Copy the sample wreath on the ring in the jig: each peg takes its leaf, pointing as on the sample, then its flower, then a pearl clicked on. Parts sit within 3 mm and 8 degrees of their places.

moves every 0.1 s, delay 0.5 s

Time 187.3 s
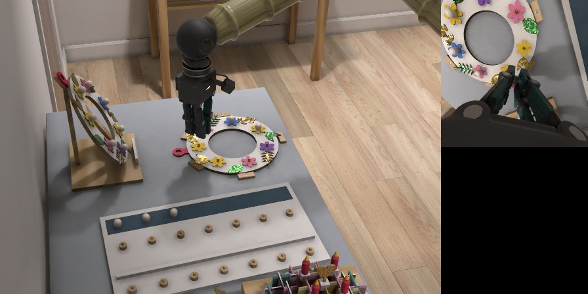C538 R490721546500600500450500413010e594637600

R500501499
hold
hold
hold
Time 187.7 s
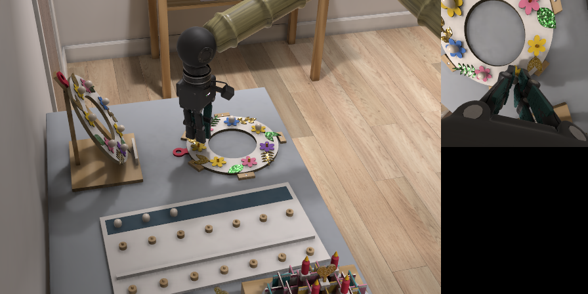C538 R490728550500600500450500413010e594641601

R500502499
R501503499
R501504500
R500504500
R500505499
R500505499
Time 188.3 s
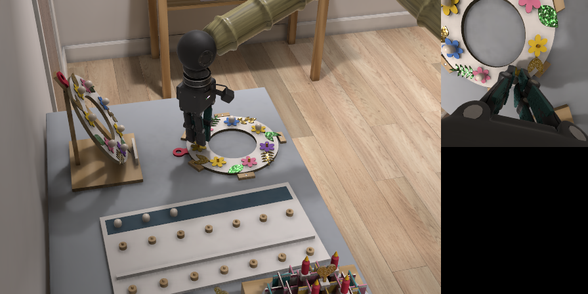C538 R490730550500600500450500414010e593641601

R500504499
R500504500
R500504500
R501504499
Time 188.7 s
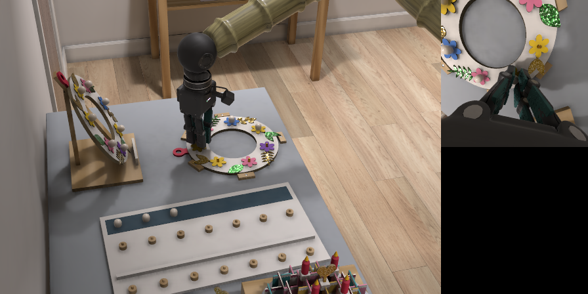C538 R490732550500600500450500414010e593642601

R500505499
R500506499
R501508499
R501510500
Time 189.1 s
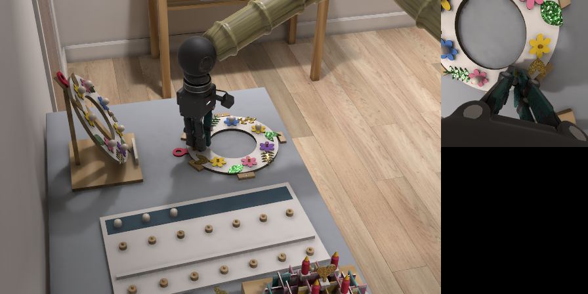C538 R490734549500600500450500414010e592642601

hold
hold
R500507499
R500504499
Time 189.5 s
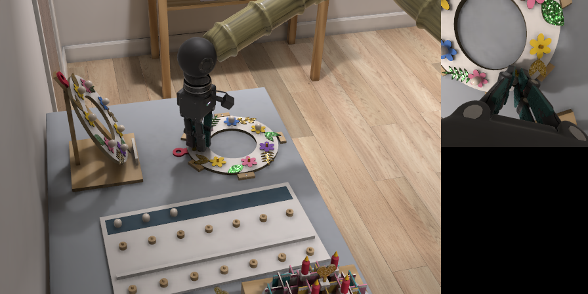C538 R490734549500600500450500414010e592643601

R500501499
R501500499
R501499499
hold
hold
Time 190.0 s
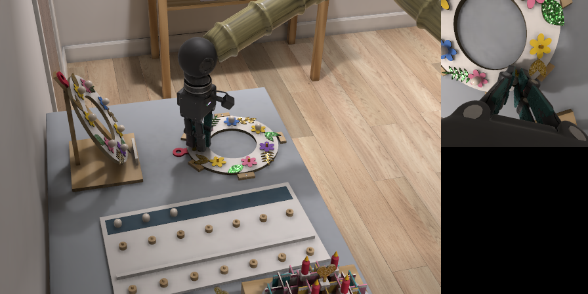C538 R490734549499600500450500414010e592643601

R500499500500500500510
R500499500500500500509
hold
hold
hold
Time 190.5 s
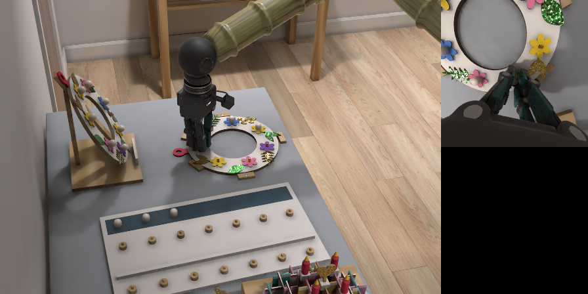C538 R490734549500600500450500413010e592643601

hold
R500497499
R500494499500500500511
R500485499
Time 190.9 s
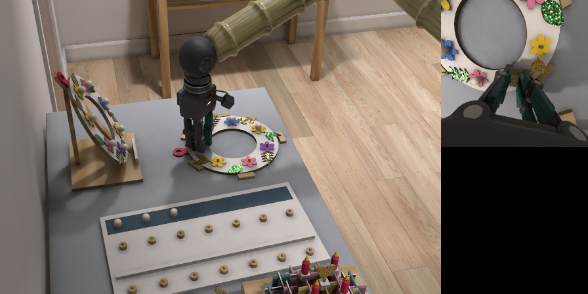C538 R490734549500600500450500413019e593643601

R500477499
R499471496
R498471491
R495477478
R492485465
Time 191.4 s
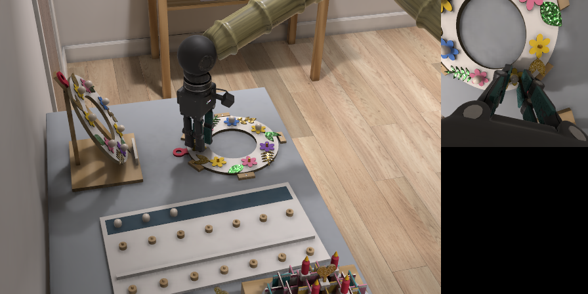C538 R490732549500600500450500413029e593642601

R489493451
R487498441
R487500436
R486500436
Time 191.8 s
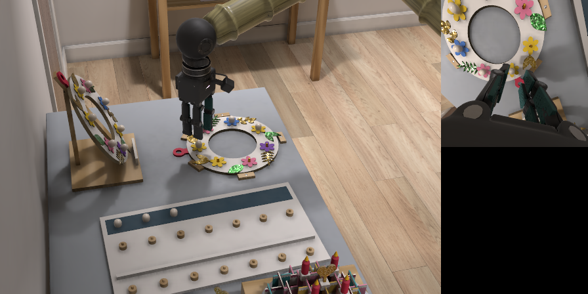C538 R489721547500600500450500414030e594638600

R487503438
R488506442
R490510454
R493514468
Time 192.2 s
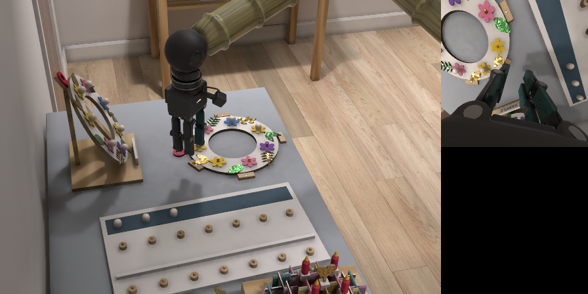C538 R485718525500600501450501414030e584633590

R497517483
R499517493
R500515498
R500511500
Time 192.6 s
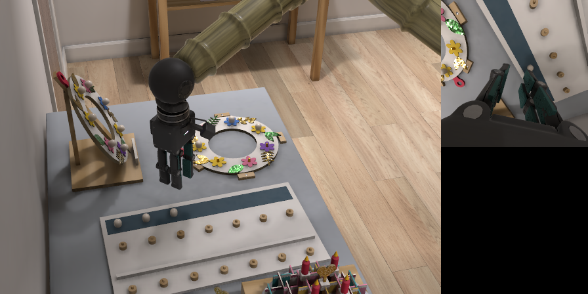C538 R480720499500600501450501413030e570631574

R500506500
hold
R500501500
hold
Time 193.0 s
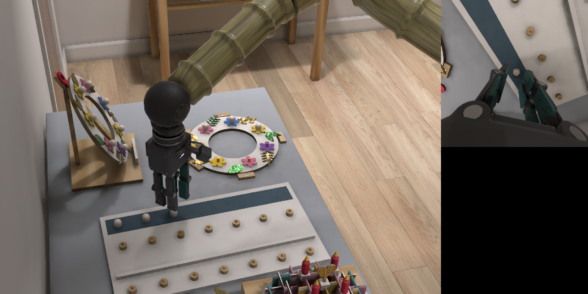C538 R478727492500600501450501414030e565634568

hold
hold
R501504498
R502509497
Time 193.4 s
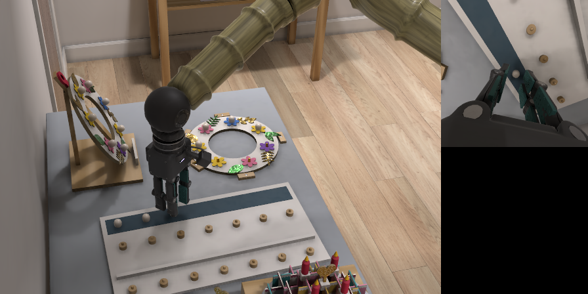C538 R478729492500600500450500414030e564635568

R501511498
R501510499
R501507499
R500504499
R500502499
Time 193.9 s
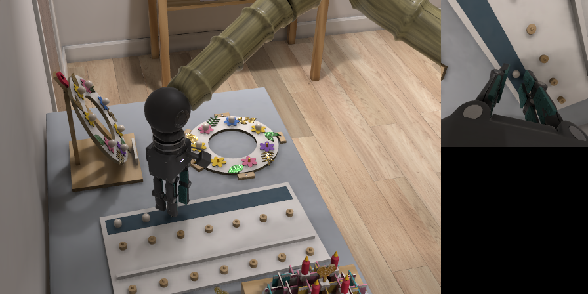C538 R478730492500600500450500414030e564636568

hold
R500500500500500500470
hold
hold
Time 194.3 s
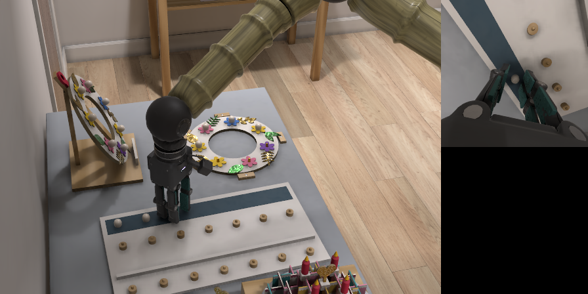C538 R479734492500600500450500414030e563638567

hold
hold
hold
hold
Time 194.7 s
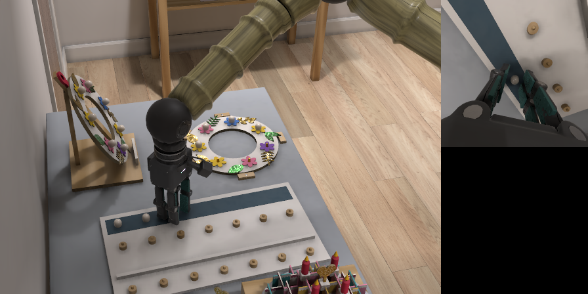C538 R479735492500600500450500414030e562638567

hold
R500497499
R500493499
R500484500
R501475501e506486500
R503469504
R506469509
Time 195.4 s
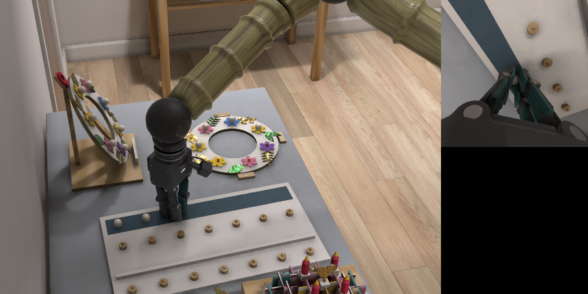C538 R479735492500600500450500414011e562638567

R512476521
R519485535
R525493548
R530498555
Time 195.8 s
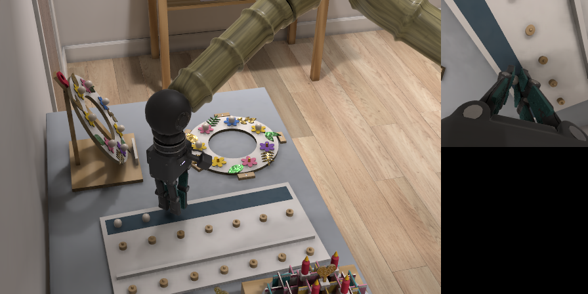C538 R479729492500600500450500414011e564635568

R532501557
R530504555
R525509546
R519513534
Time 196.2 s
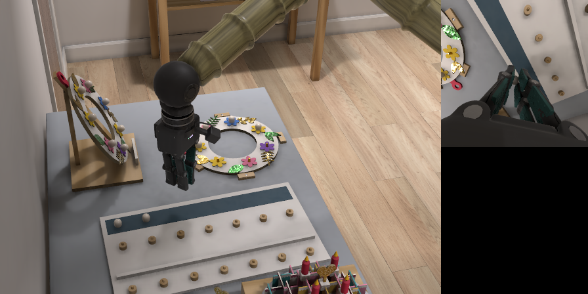C538 R484718501500600500450500413011e572630576

R512517520
R505518509
R501516503
R500513500
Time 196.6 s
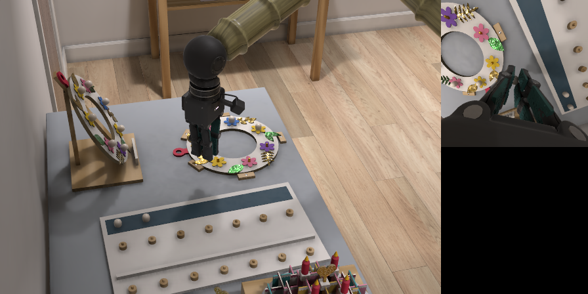C538 R496719525499600500450499413011e590632594

R500508499
R500504499
hold
hold
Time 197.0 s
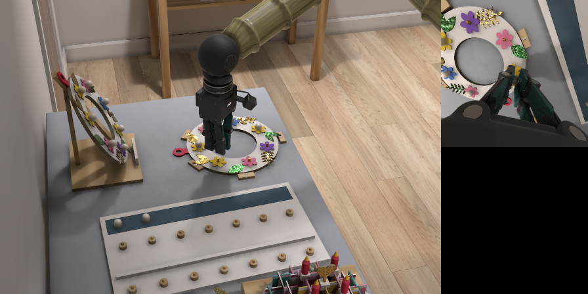C538 R502725535500600500450500413011e596637601

hold
R501501500
R501503500
R501504500
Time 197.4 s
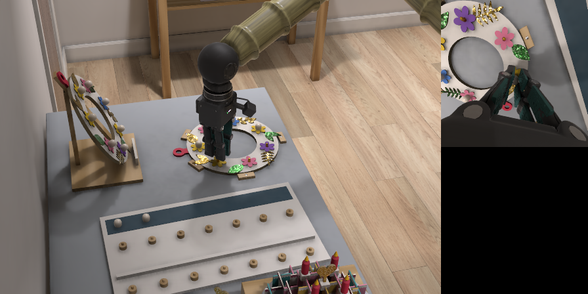C538 R502730535500600500450500413011e595638601

R500504499
R500504499
R500504499
R500505500
R500504500
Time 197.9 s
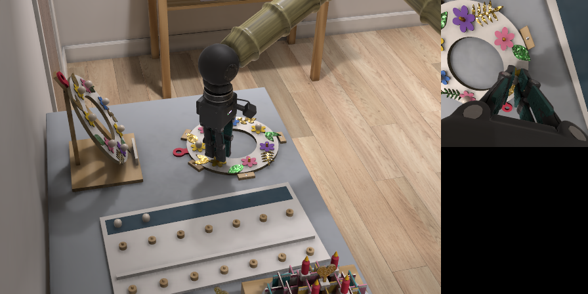C538 R502731535500600500450500413011e595638602

R500504499
R500504499
R500505499
R501507500
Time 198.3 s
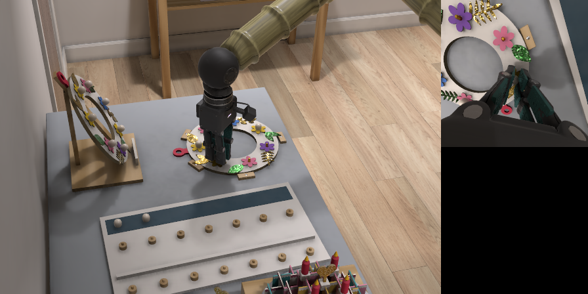C538 R502733535500600500450500413011e595639601

R501508500
hold
R500506500
R500504500
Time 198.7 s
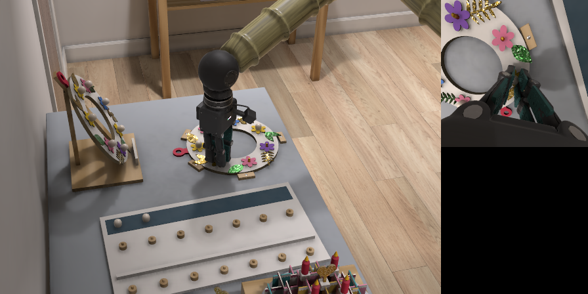C538 R502734535500600500450500414011e594639601

R500501500
R500500500
R500498499
hold
hold
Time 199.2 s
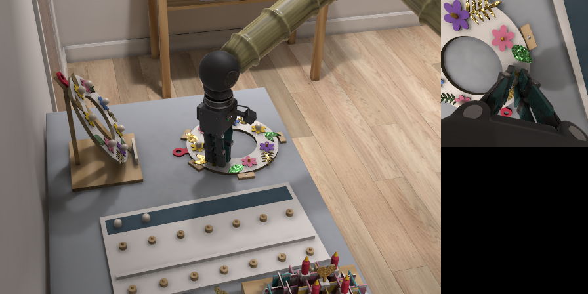C538 R502734535500600500450500414011e594640601

R500499500500500500510
R500499500500500500508
hold
hold
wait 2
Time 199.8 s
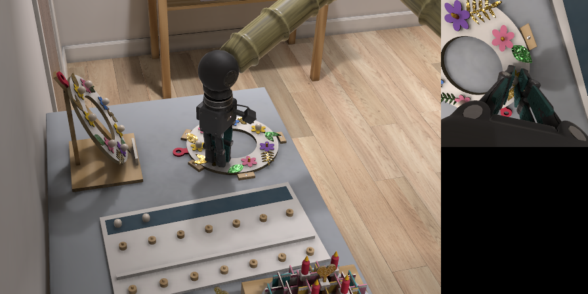C538 R502734535500600500450500414011e595640601

R500497499
R500493499500500500511
R500485499
R500477499
R498472497
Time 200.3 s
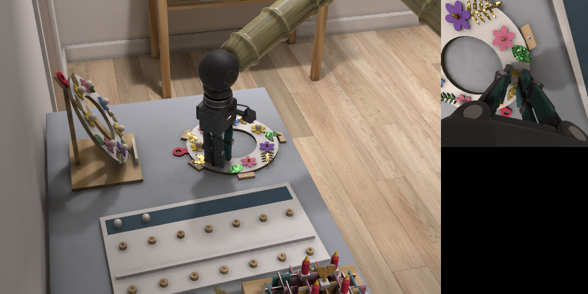C538 R502734536500600500450500414019e595639601

R494472492
R485478481
R476486471
R468494460
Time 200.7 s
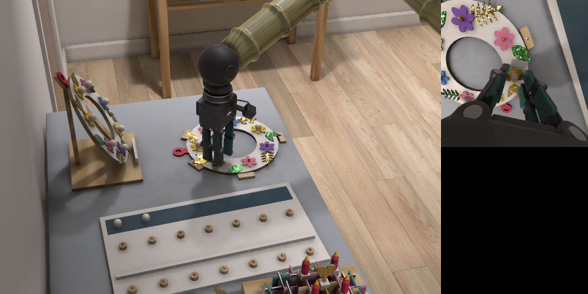C538 R502729535500600500450500413030e595638601

R462498452
R459501448
R458502448
R459503449
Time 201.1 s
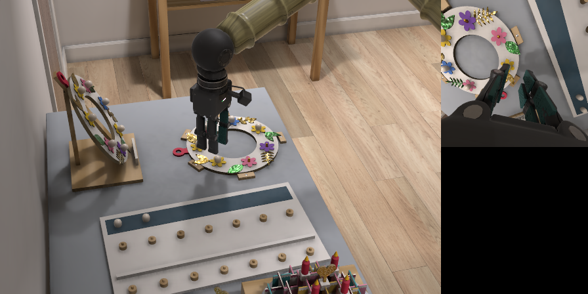C538 R497719530500600500450500413030e594634598

R462505453
R469510462
R478514472
R487517485
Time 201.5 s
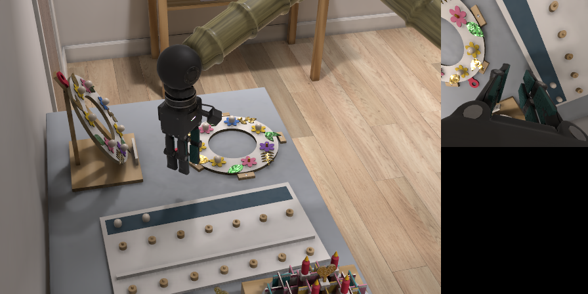C538 R481718509501600500450501414030e576631581

R494518494
R499515499
R500511500
R500506500
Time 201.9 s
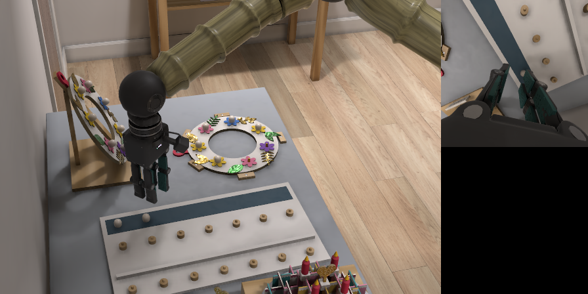C538 R467721491501600500450501414030e560635562

R500503500
hold
R501501500
hold
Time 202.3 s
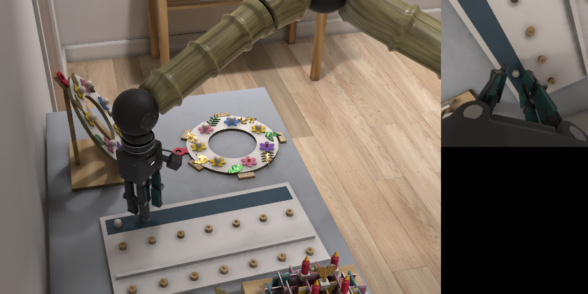C538 R464728488500600500450501413030e556639557

R500500500
hold
hold
R500504499
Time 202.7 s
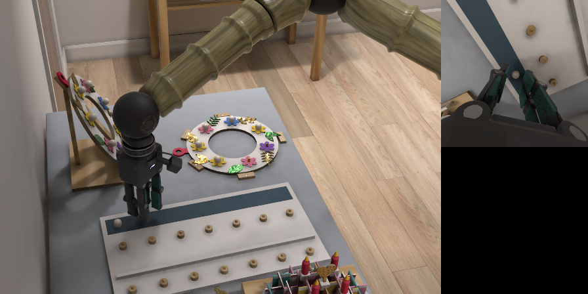C538 R464729488500600500450500413030e556640557

R500508498
R500510498
R500509499
R500507499
R500504499
R500502500
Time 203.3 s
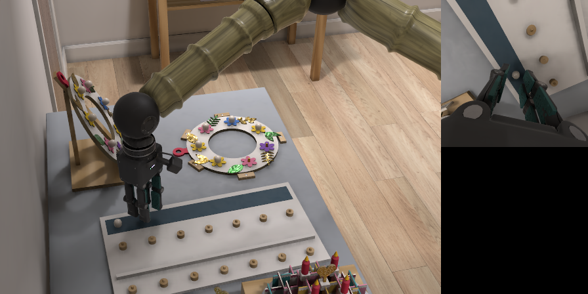C538 R464730488500600500450500414030e556640558

Re500497498
R501500500500500500470
hold
R500500499
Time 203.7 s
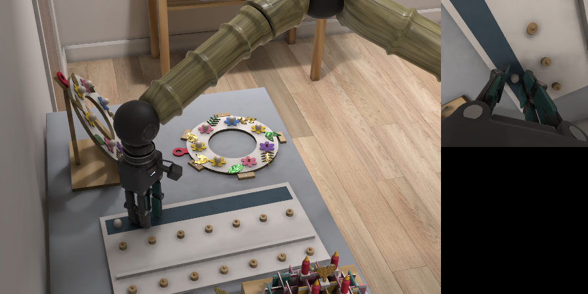C538 R464734487500600500450500414030e555642557

hold
hold
hold
hold
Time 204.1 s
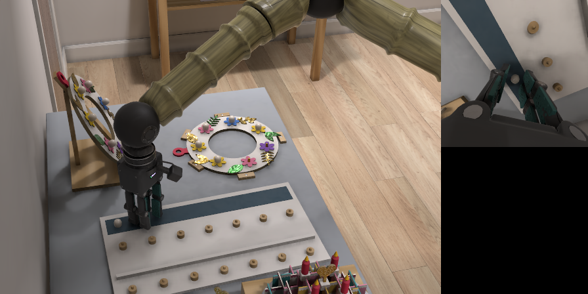C538 R464735487500600500450500414030e555641557

hold
R500498500
R500494500
R500485500
R501476500
R503470502
R507469505
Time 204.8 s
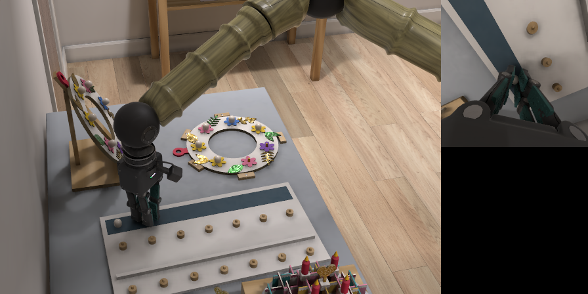C538 R464735487500600500450500414011e555641556

R517476514
R528485523
R539493533500500500500
R546497539
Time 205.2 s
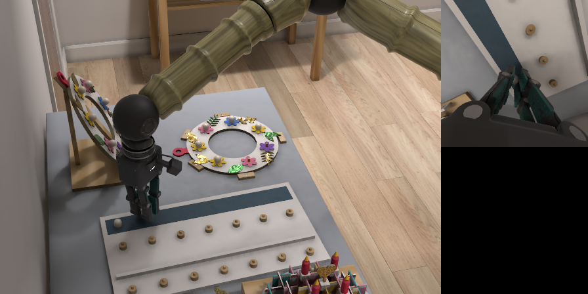C538 R464729487500600500450500414011e556639557

R550499542
R551499543
R551499543
R551500542
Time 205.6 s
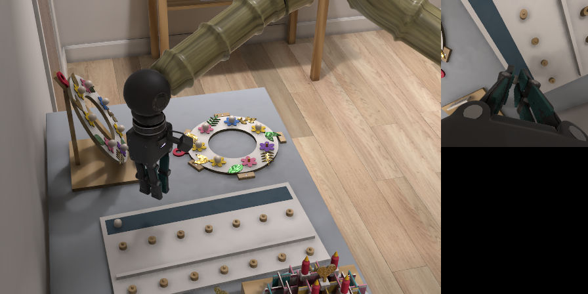C538 R471719493500600500450500414011e563633565

R550503541
R546505539
R537510532
R527514522
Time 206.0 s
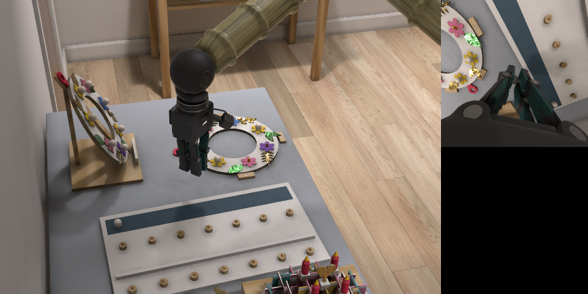C538 R492718511499600500450500414011e581630585

R516518512
R507518505
R502515502
R500512500
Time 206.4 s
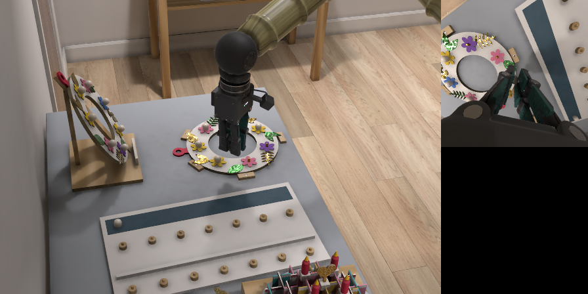C538 R512719529499600500450499413011e602633604

R500507499
hold
R500500499
hold
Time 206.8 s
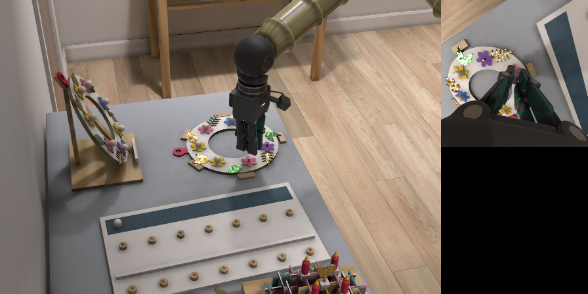C538 R520726536500600500450500413011e609638610

hold
hold
R500500500
R500502500
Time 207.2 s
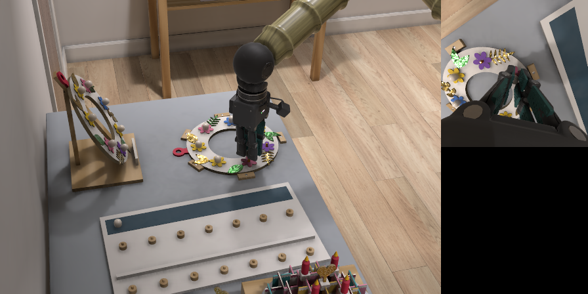C538 R520730536500600500450500414011e609639610

R500504499
R500504499
R500504500
R501505500
R501505500
R500505499
R500504499
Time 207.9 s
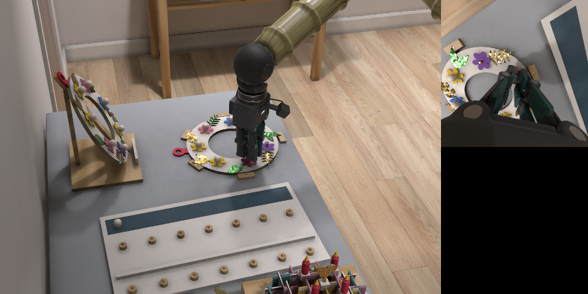C538 R520731536500600500450500413011e608639610

R500504500
R500505500
R500507500
R500508500
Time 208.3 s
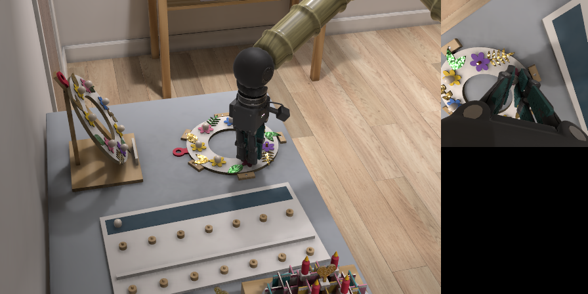C538 R520733536500600500450500413011e608640610

hold
hold
R500506500
R500504500
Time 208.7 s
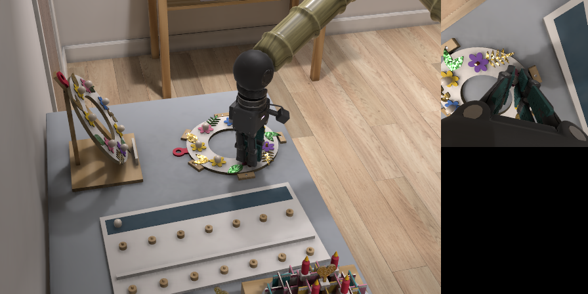C538 R520734536500600500450500413011e607640610

R500502500
R500500500
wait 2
R500500499500500500510
R500500499500500500508
hold
R500499500
hold
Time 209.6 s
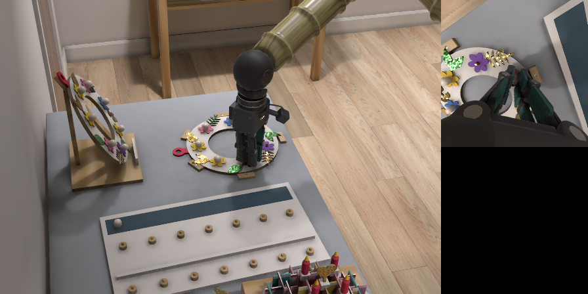C538 R520734536500600500450500413011e607640610

hold
R500497499
R500492499500500500511
R500483499
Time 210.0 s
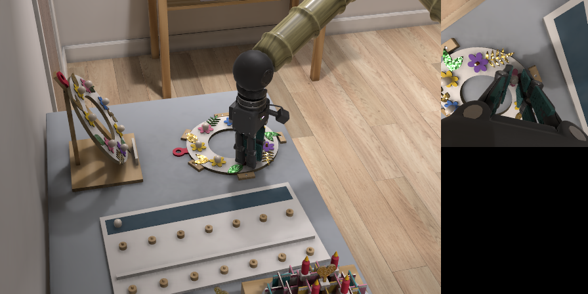C538 R520734536500600500450500413019e607640610

R499474499
R495470496500499500500
R488471491500498500500
R475480481501497500500
